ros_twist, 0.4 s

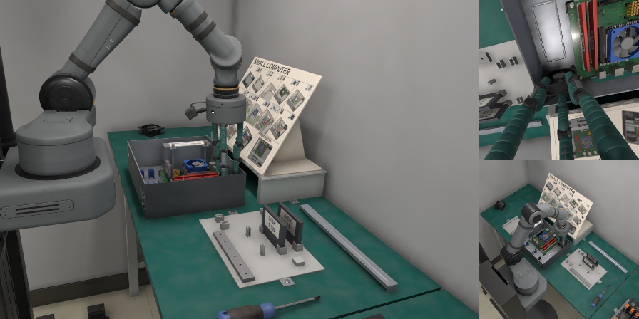R 454 114 94, 4 1 -100, -50 87 -2, 37. Base. Camera 105 -798 491, 37 86 -35, 93 -37 5

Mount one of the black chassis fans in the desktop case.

twist: {linear: {x: 0.000, y: 0.000, z: -0.008}, angular: {x: 0.00, y: 0.00, z: 0.00}}
gripper: {position: 0.028}
cmd_vel: {linear: {x: 0.000, y: 0.000}, angular: {z: 0.000}}
